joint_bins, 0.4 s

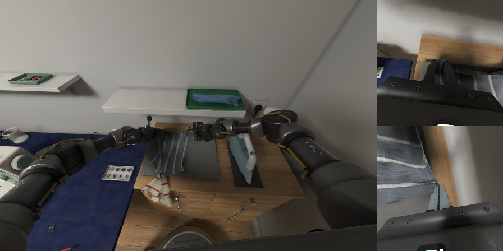R joints 74 20 -111 78 -13 -31 -142, 703 -76 899, 69 32 -64, 70 -10 70, 2. L joints 62 26 -86 76 -20 -38 -88, 724 140 897, 73 -19 -66, -25 -97 0, 21. Torso joints 826. Base. Head -5 45. Camera 131 -7 1524, 70 -6 -71, -9 -100 0

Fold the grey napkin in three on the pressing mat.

128 128 128 128 128 128 128 6 127 125 127 124 130 129 127 58 128 128 128 128 128 128
